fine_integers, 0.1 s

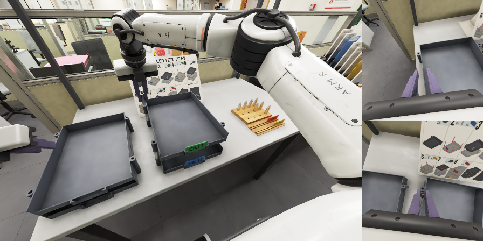R 635 -44 184, 31 1 -95, 3 -100 0, 14. L 543 300 124, 58 2 -81, 3 -100 0, 28. Base. Head -21 41. Camera 149 -30 456, 70 -27 -66, -36 -93 0
63537,-4443,18432,-30995,-480,-4891,1436,54258,29981,12447,-29802,-383,-9626,2775,0,0,0,-3683,7162

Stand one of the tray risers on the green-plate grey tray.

63902,-4488,18404,-30994,-486,-4893,0,54238,29956,12450,-29801,-383,-9627,2775,-21,-3,3,-3703,7170
